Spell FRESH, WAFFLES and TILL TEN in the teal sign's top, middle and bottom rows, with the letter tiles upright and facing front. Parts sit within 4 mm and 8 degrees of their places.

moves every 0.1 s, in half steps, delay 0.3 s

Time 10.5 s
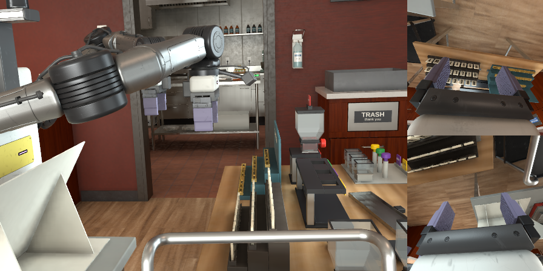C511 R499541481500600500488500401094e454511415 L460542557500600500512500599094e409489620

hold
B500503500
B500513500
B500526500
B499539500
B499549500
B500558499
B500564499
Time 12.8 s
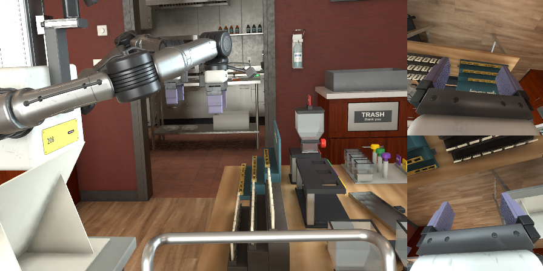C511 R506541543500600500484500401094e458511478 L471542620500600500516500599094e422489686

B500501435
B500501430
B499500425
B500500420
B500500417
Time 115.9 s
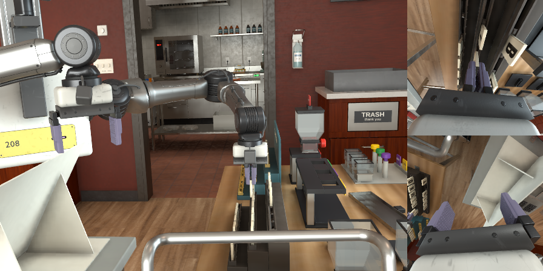C511 R444541439500600500412500452094e364511437 L527593539500600500599500489005e507528616

L514504599
L519504611
L519504615
L521506618
L521504618
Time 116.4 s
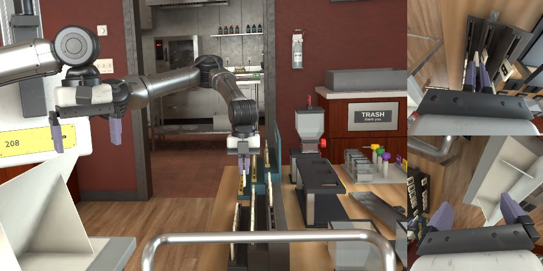C511 R444541439500600500412500452094e364511436 L525590558500600500599500489005e496511630

L521504618
L521504618
L521506618e454486533
L521504618e458496531
L521504616e462502530
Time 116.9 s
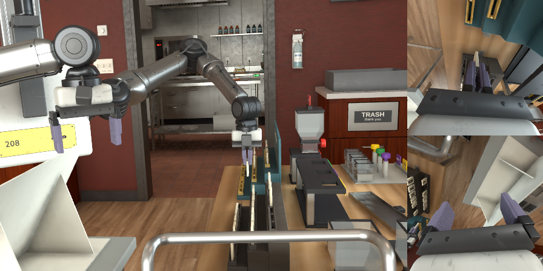C511 R444541439500600500412500452094e364511436 L530591586500600500599500489005e485501638

L519504611
L518510599
L517514585
L514520563
L514524541
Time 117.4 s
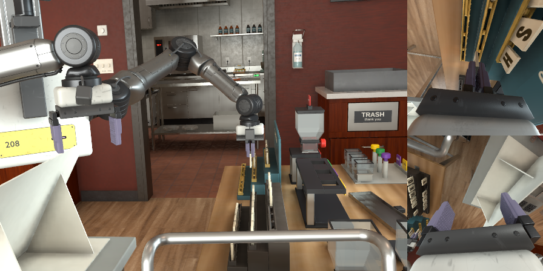C511 R444541439500600500412500452094e364511437 L535593616500600500599500489005e475500646

L511520521
L506514506
L502506500
L502504500
L502502500
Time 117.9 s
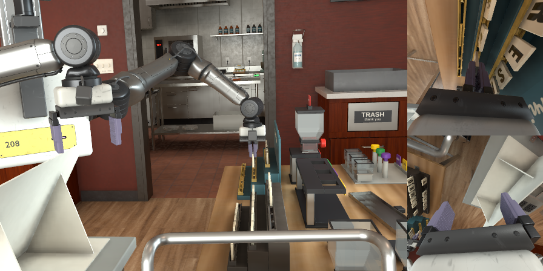C511 R444541439500600500412500452094e364511437 L538598631500600500599500489005e474505648

hold
hold
hold
L502504500
L504508500
L502510500
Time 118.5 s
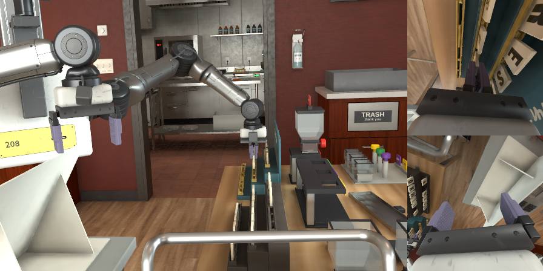C511 R444541439500600500412500452094e364511437 L539599631500600500599500489005e474505648

L500512500
L500512500
L500512500
L500512500
L500512500
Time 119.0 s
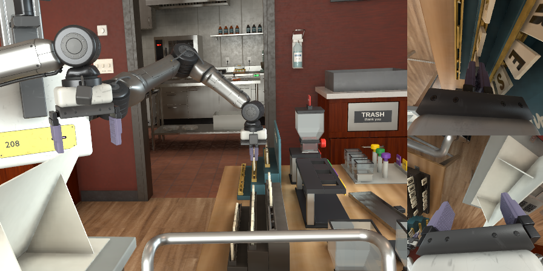C511 R444541439500600500412500452094e364511437 L539601631500600500599500489005e476507647

L500508500
hold
hold
L500500498498500500513
hold
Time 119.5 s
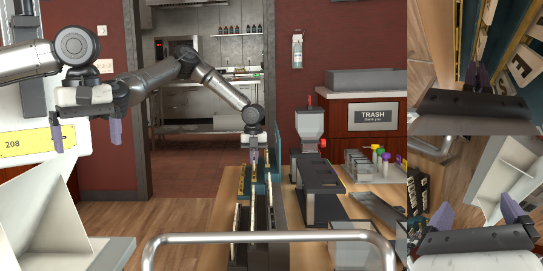C511 R444541439500600500412500452094e364511437 L539604631500600500599500489005e477508647

hold
hold
hold
hold
L500496500
L500482500
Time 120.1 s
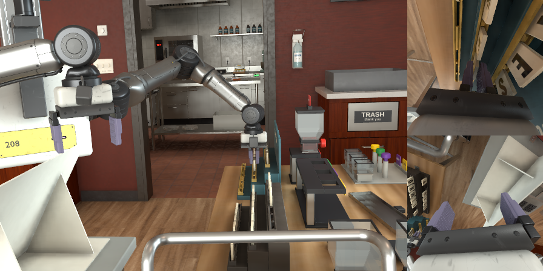C511 R444541439500600500412500452094e364511437 L539604631500600499599500489018e476508647

L498468500
L492456500
L486454493
L479466477
L479482453
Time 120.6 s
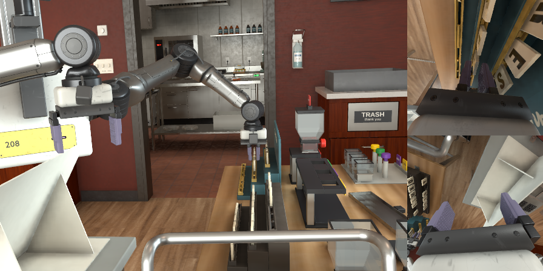C511 R444541439500600500412500452094e364511437 L539599631500600499599500489018e475506648

L487488423
L496490402
L501490388
L501488384
L501488382500500500500
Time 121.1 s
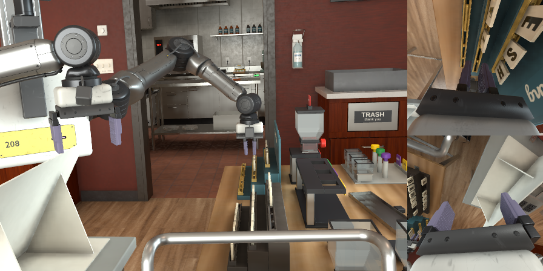C511 R444541439500600500412500452094e364511437 L535592619500600499599500489018e472500647

L501488382
L501490382500500500500
L501488382
L501490380
L503488380
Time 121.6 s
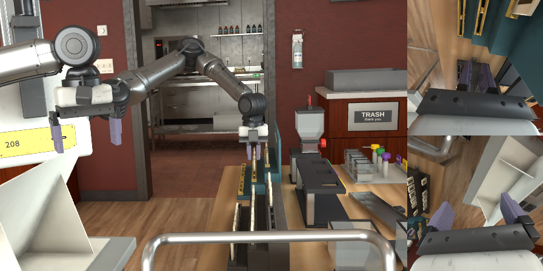C511 R444541439500600500412500452094e364511437 L535589586500600500599500489018e486502637

L501488382
L501488384500500500500
L501490382
L503490382
L503496388
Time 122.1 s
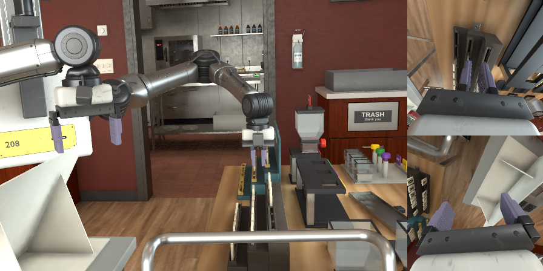C511 R444541439500600500412500452094e364511437 L536586558500600500599500489018e498512628

L506502400
L511510423
L515516449
L514514475
L510510493
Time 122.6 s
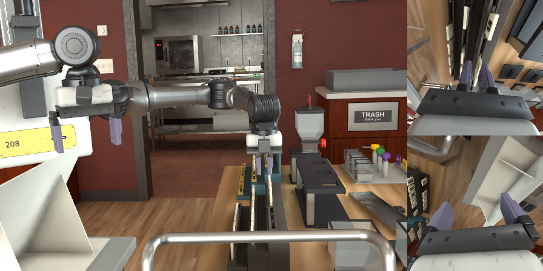C511 R444541439500600500412500452094e364511437 L537585530500600500599500489018e511536609

L506506500
L504506500
hold
hold
hold
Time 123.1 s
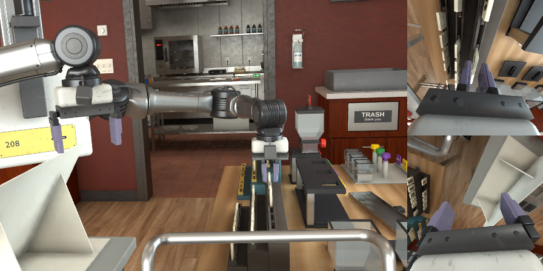C511 R444541439500600500412500452094e364511437 L540588525500600500599500489018e513543602

L500514500
L500528500
L500530500
L500520500
L500510500
hold
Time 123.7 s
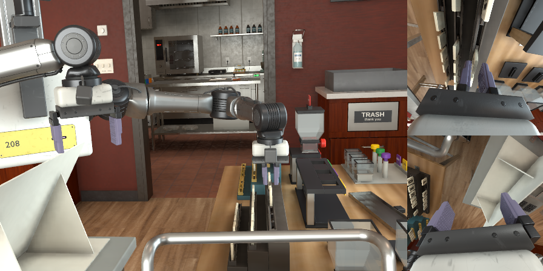C511 R444541439500600500412500452094e364511437 L540591525500600500599500489018e513544602

hold
L500500500500500500482
hold
hold
hold
hold
